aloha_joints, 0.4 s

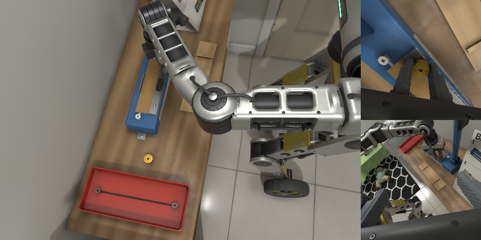R joints -22 78 68 114 -41 89 -15, 303 -308 406, 33 79 -52, 83 -50 -23, 110. L joints 81 7 -90 66 -97 86 -88, 507 -1 70, 0 0 -100, -54 84 0, 25. Torso joints 374. Base. Camera 351 489 847, 10 -38 -92, -99 -11 -6
[1.420, 0.115, -1.568, 1.149, -1.701, 1.495, -1.530, 0.22, -0.378, 1.366, 1.184, 1.988, -0.714, 1.552, -0.270, 1.00, 0.374, 0.000, 0.000, 0.000]

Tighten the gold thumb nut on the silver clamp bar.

[1.436, 0.116, -1.600, 1.155, -1.675, 1.475, -2.419, 0.17, -0.377, 1.366, 1.184, 1.988, -0.714, 1.553, -0.270, 1.00, 0.373, 0.000, 0.000, 0.000]
